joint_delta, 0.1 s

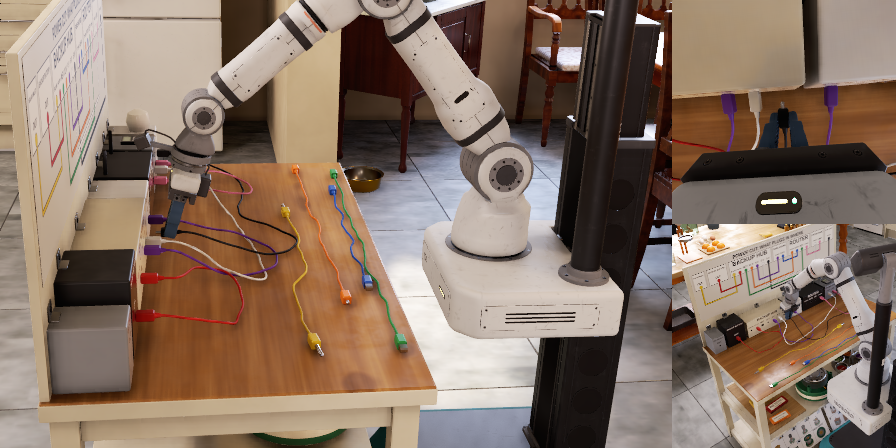R joints -4 31 100 -1 33 3, 660 41 813, 27 1 -96, 4 -100 0, 14. Torso joints 347. Base. Camera 555 1654 1471, -11 -92 -37, -99 11 3

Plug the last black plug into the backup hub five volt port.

R500502500497496503486 B500500500
